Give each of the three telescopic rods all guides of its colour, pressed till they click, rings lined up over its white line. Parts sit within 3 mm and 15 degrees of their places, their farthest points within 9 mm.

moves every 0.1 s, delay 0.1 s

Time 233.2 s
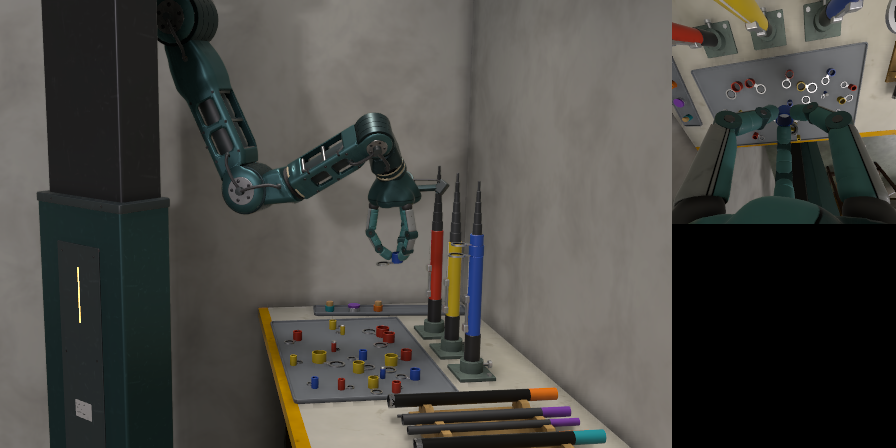C510 R529579651508600504450507413016t500484652i515508651m485508652e457553654

R530440479501508501500
R533441479501507501500
R534443479500506502500
R536447480499503503500
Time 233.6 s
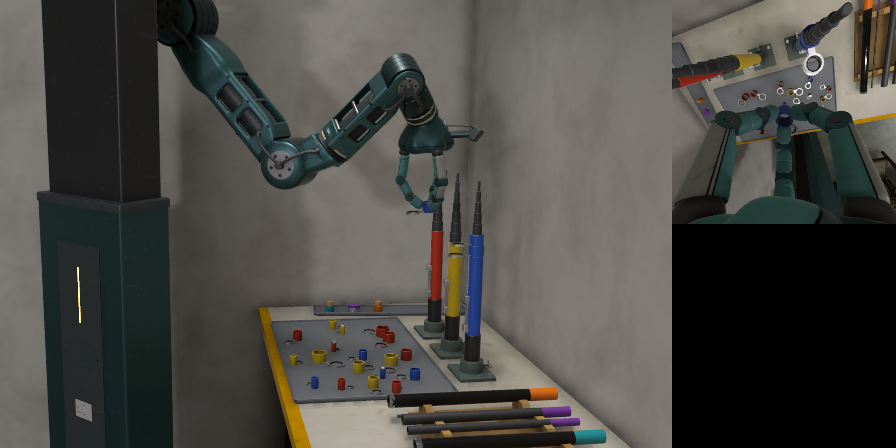C510 R543553642507600505441508420016t500484652i515508651m485508652e477540645

R537455481498500504500
R536469485497498504500
R532484489497497503500
R521498493498497501500
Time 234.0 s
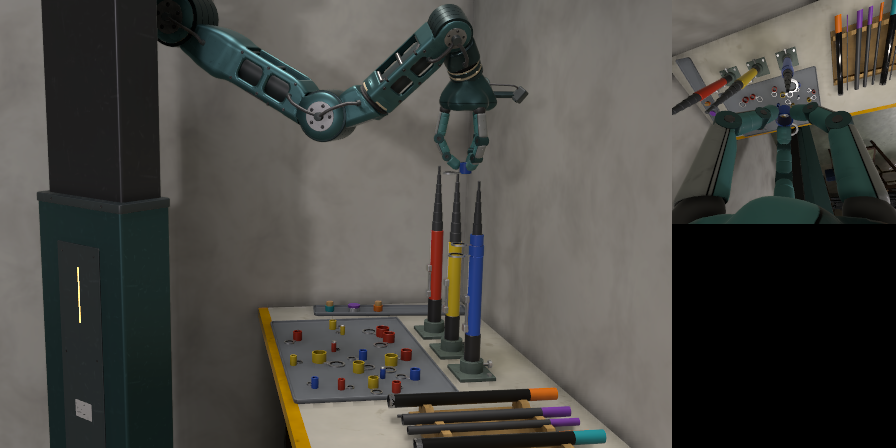C510 R558536634500600502441501420016t500484652i515508651m485508652e494518639

R510506497
R503508499
R500505500499500499500
hold
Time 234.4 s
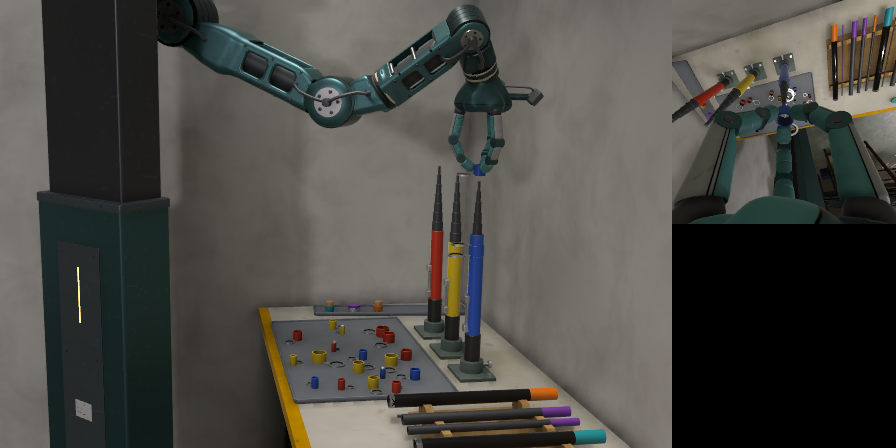C510 R562538633500600500442500418016t500484652i515508651m485508652e498511638

hold
hold
R500504500t500505497i494496497m507496496
R500508501t500504498i496497498m505497497
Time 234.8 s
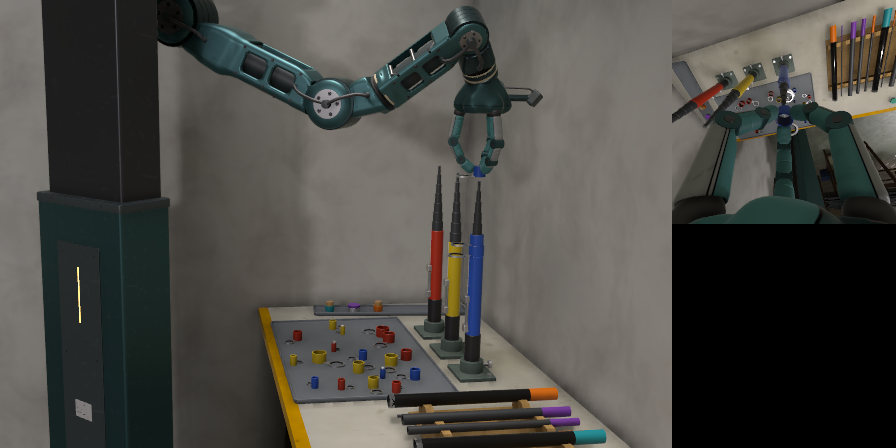C510 R562539633500600500442500418016t500484652i515508651m485508652e497512639

R500515501t500503499i497498499m504497498
R500523500t500502499i498498499m503498499
R500529500m503498499
R500532500t500502499i498499499m502498499
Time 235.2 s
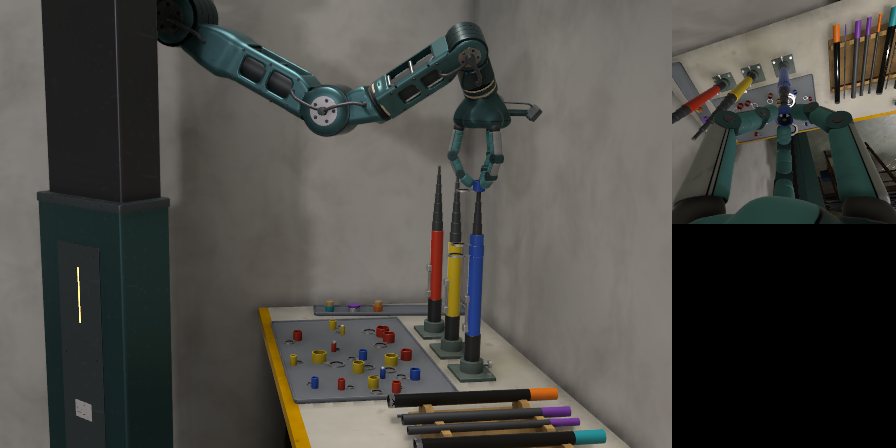C510 R562546633500600500442500418018t500483652i515509652m485509652e496515639

R500530500
R499526500i499499499
R499519500500500500500t500501499m502499499
R499515500
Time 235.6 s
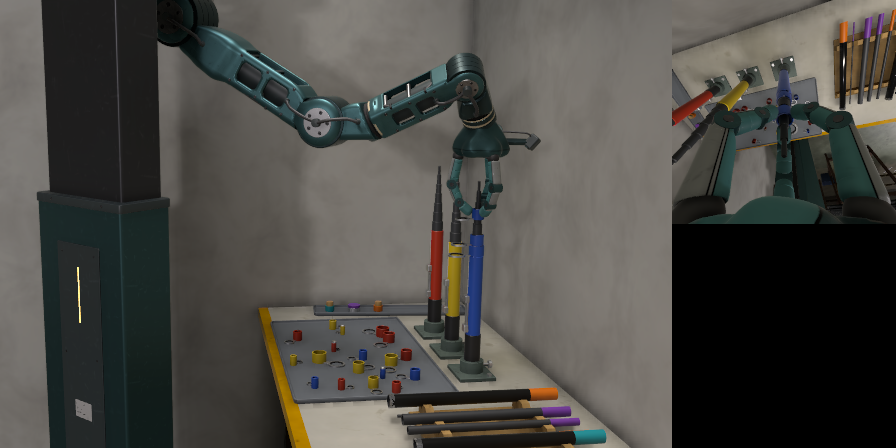C510 R562559633500600500442500418018t500483652i516509652m485509652e493520640

R500511500
R500510500t500501500i499499500m501499500
R500507500i499500500m501500500
R500504500t500499500i501500500m499500500
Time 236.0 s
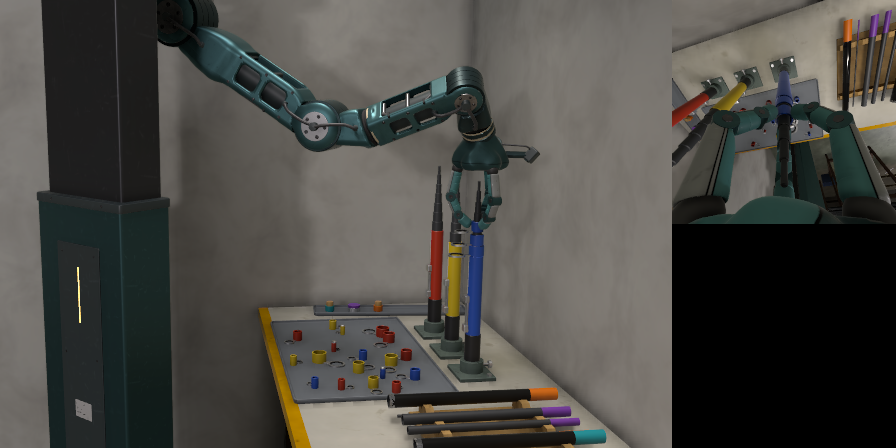C510 R562564633500600500442500418019t500483652i516509652m485509652e492522641

R500501500i501501500m499501500
R500498500t500498500i502501500m498501500
R500493500t500497500i503502500m497501500
R500490500t500497500m497502500
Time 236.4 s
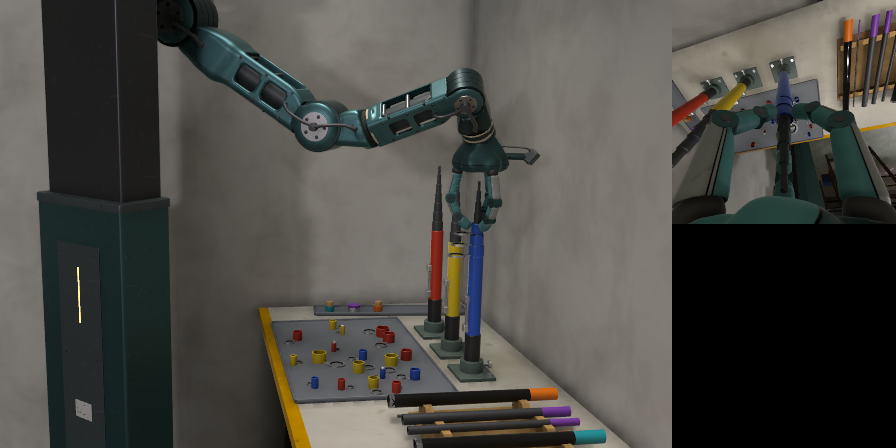C510 R562564633500600500442500418022t500481652i517510652m483510652e492522641

R500492500t500497500
R500495500t500502500i498499500m502499500
R500496500t500504500i497498500m504498500
R500497500
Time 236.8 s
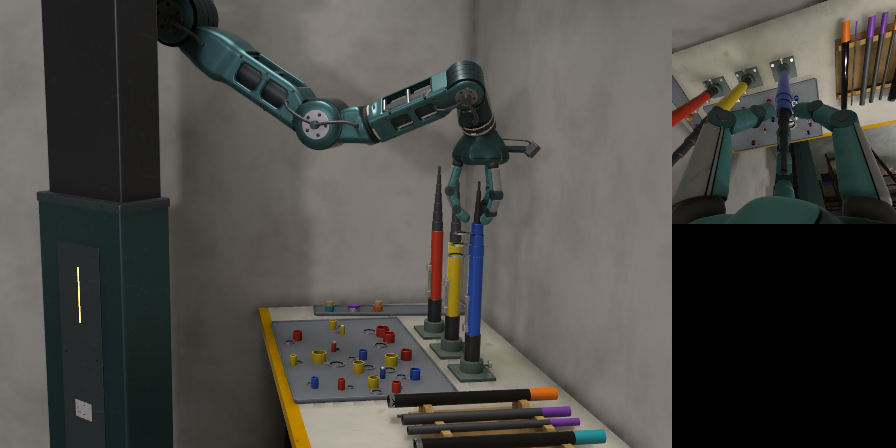C510 R562561633500600500442500418025t500479652i518511652m482511652e492521640

R500498500t500504501i497498501m504498500
Rt500504501i497498501m504498500
Rt500504500i496498500m504498500
Rt500505500i495497500m504497500
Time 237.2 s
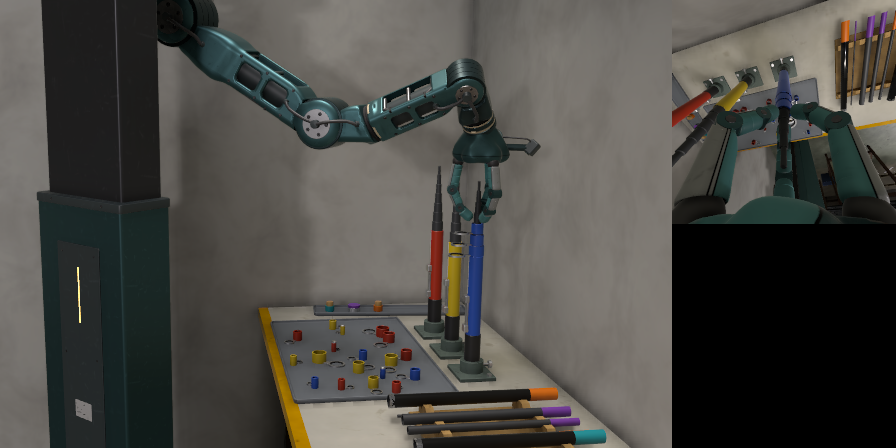C510 R562560633500600500442500418015t500485653i515509653m486508653e493521640

Ri495497500m504497500
Rt500500499i495497500m501500500
R500503500t500503498i497498498m504498498
R500506500
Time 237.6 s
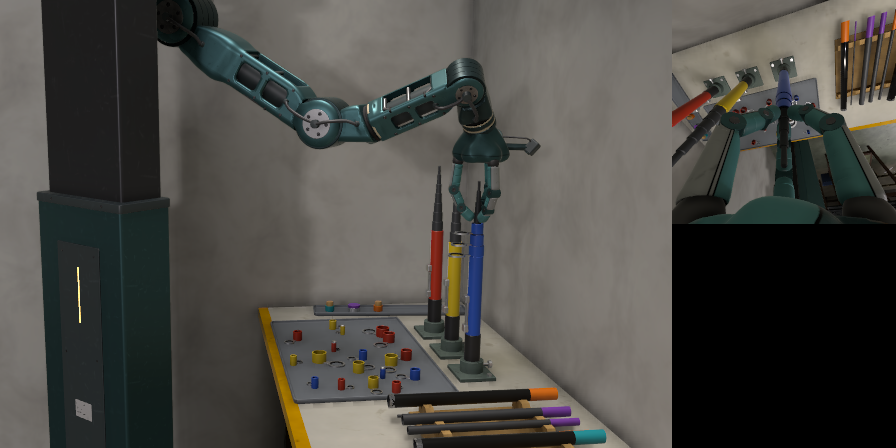C510 R562560633500600500442500418011t500486653i512507654m488507653e493521640

R500509500
R500511501
R500514500
R500519500
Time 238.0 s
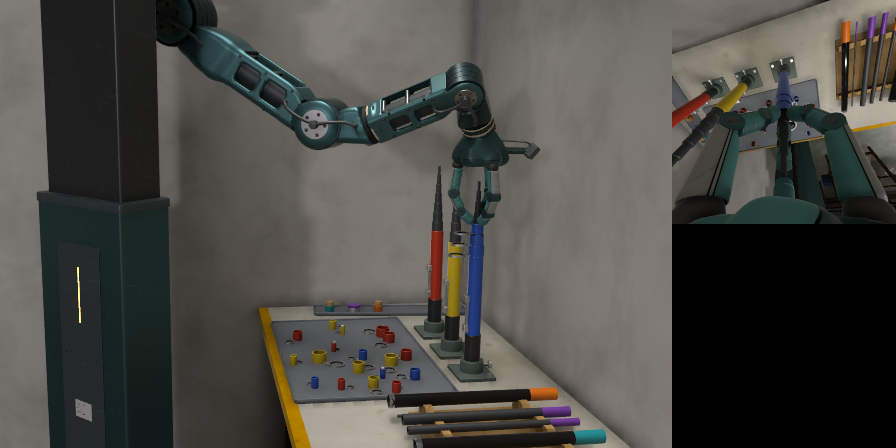C510 R562562633501600500442500418010t500486652i511507652m488507652e492521640

R500521500
R500523500
R501523501
hold
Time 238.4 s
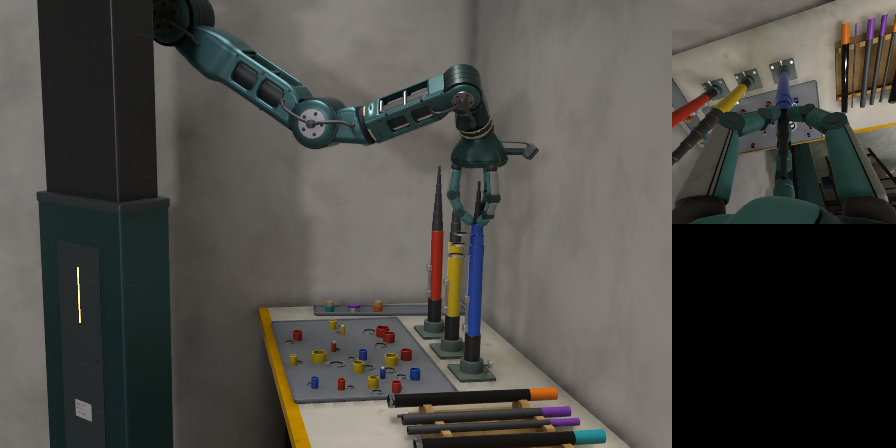C510 R562562633502600499442501418010t500486652i511507651m488507651e492521641

hold
R501503500t500505498i496498499m505497499
R501483500i495497498
R501460500t500502499i498499499m501499499
R498444500500500498500t500499500i500500499m500500499
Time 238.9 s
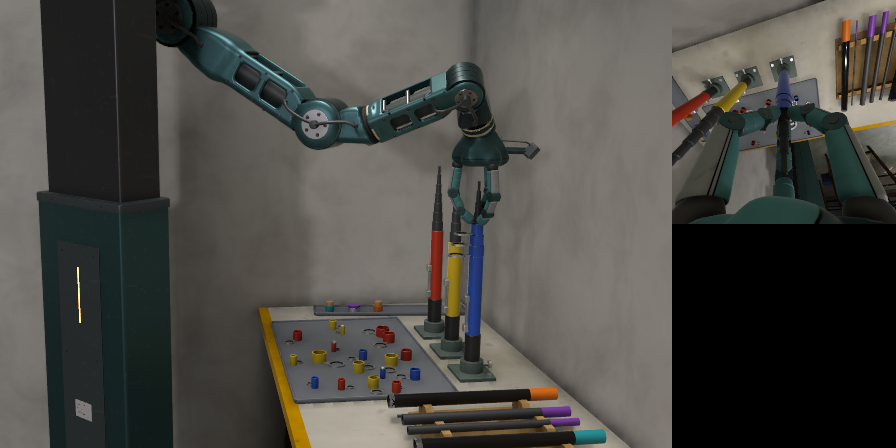C510 R562560633499600500442499418010t500487652i512507652m488507653e493521640

R487452501501500494500t500496501i503502500m500500498
R476471502501500490500t500495500i504502500m498501499
R467501501500501487500t500492500i507504501m493504500
R462525500500502487500t500493500m494503501
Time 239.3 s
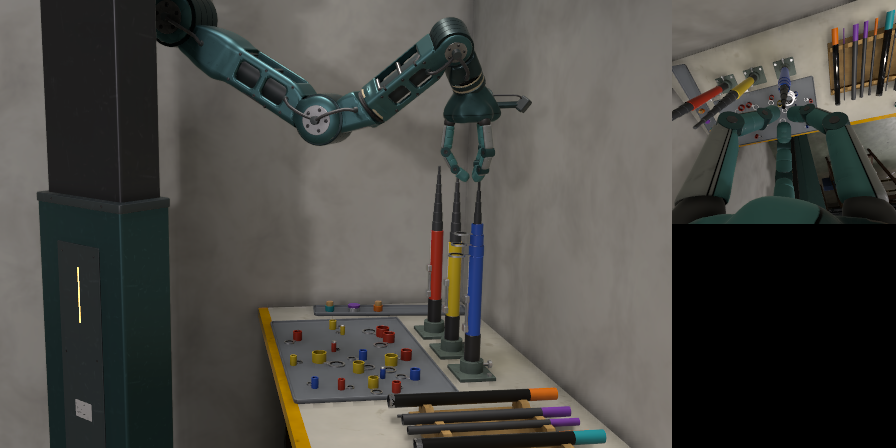C510 R558541633508600500442505418012t500485652i512507651m487507651e492521639

R461545498500504490500i505503501m495503501
R463557495501506494500i503502501
R468564493502507499500
R474568491502508503500
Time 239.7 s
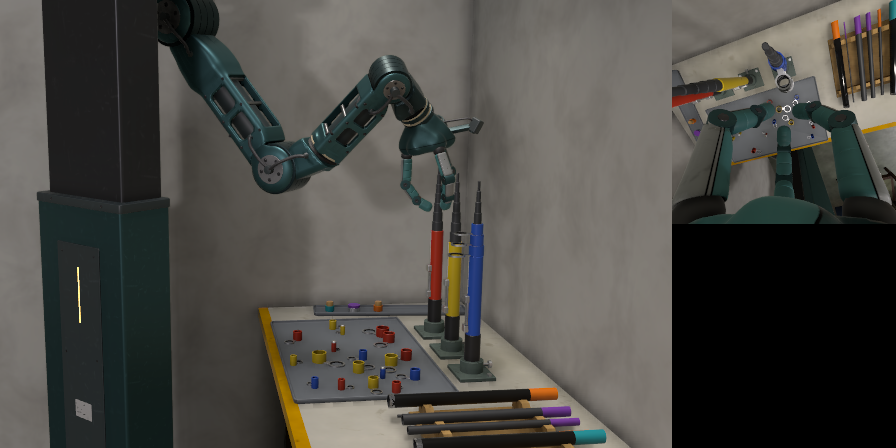C510 R542558632524597500439515422026t500478652i518510652m482511652e470544642

R480570490502510505500
R486570489503513506500
R492569488503516508500
R499566488503517509500
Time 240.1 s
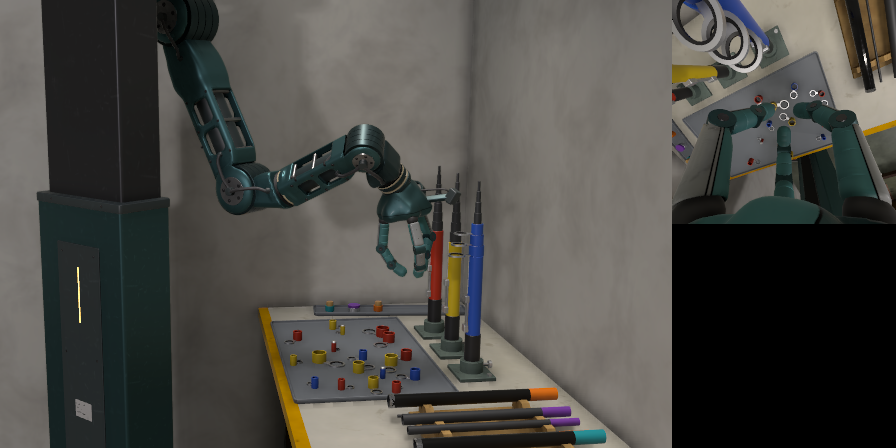C510 R533589628518598500427513433027t500478652i519511652m481511652e455553648

R506560490502516510500
R511549493500514510500
R510536496499509507500
R506524499499504503500
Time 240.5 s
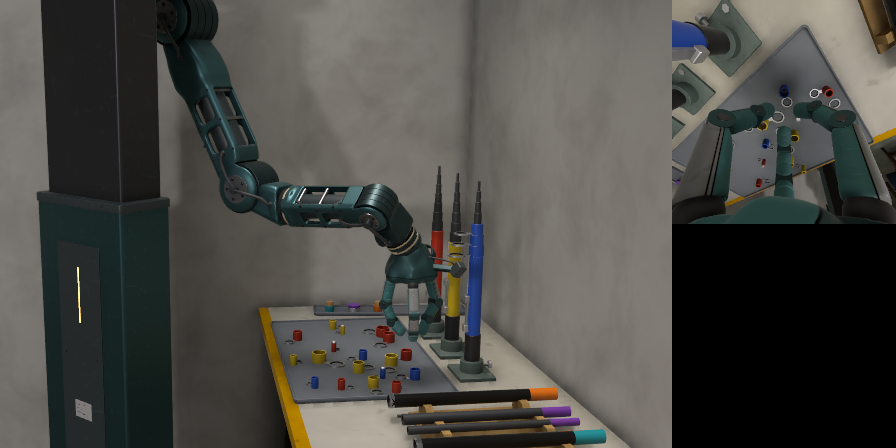C510 R534615624502600501412503452027t500478652i519511652m481511652e459551646

R502513500
R500506500
hold
R501500500
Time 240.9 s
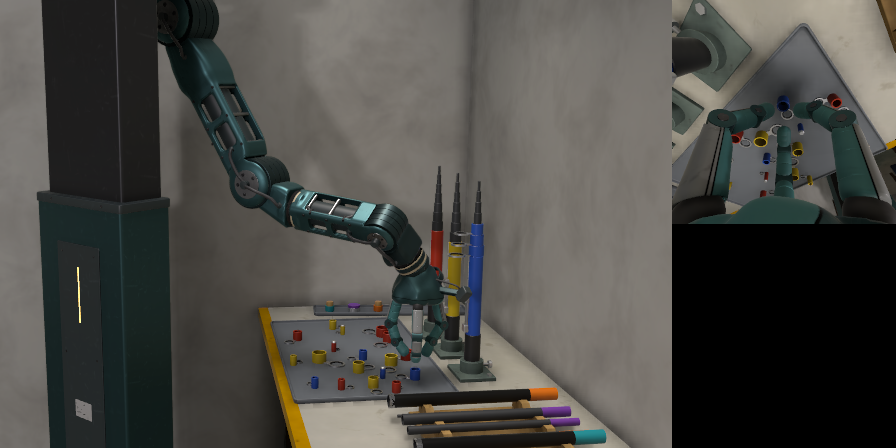C510 R535622623500600500410500455027t500478652i519511652m481511652e463549645

hold
hold
R500503501
R500508501
